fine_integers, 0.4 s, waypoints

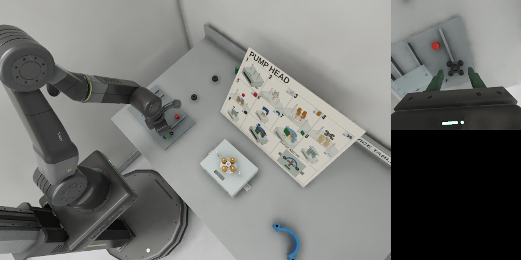R 422 -25 40, 0 0 -100, -28 -96 0, 59. Camera 347 -483 941, 16 37 -91, 72 -68 -15
42241,-2458,4011,31070,-4451,-20,5937

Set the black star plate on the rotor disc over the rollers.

42204,-2430,1798,31068,-4456,-20,5937
